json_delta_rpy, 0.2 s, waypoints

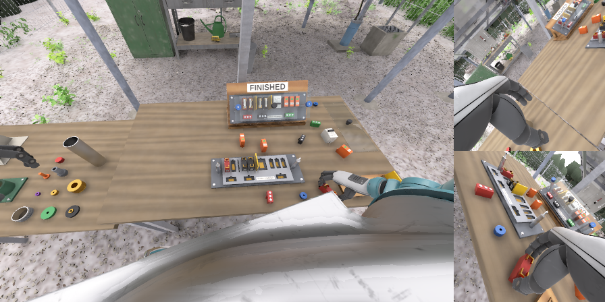R 170 -445 35, 1 0 -100, 97 26 1, 51, tips 15 13 124, 21 79 126, 4 79 125. L 388 401 263, 1 0 -100, -87 50 -1, 66, tips 15 -6 124, 21 -88 125, 4 -87 125. Base. Head -18 57. Camera 110 -21 588, 52 -17 -84, -31 -95 0

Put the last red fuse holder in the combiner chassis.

{"right": {"position": {"x": -0.2, "y": -0.4, "z": -5.6}, "rotation": {"roll": 0.0, "pitch": 0.2, "yaw": 0.3}, "grip": 0.36, "thumb": {"thumb_x": 1.4, "thumb_y": 15.0, "thumb_z": -2.2}, "index": {"index_x": 0.1, "index_y": -8.1, "index_z": -1.5}, "middle": {"middle_x": 0.0, "middle_y": -5.2, "middle_z": -1.4}}, "left": {"position": {"x": 0.2, "y": -0.8, "z": -0.5}, "thumb": {"thumb_x": -0.1, "thumb_y": -0.1, "thumb_z": 0.0}, "index": {"index_x": 0.0, "index_y": -0.1, "index_z": 0.0}, "middle": {"middle_x": 0.0, "middle_y": -0.1, "middle_z": 0.0}}, "base": {"forward": -0.1, "left": -0.3, "turn_left": 0.0}, "head": {"pan": 0.7, "tilt": 0.0}}
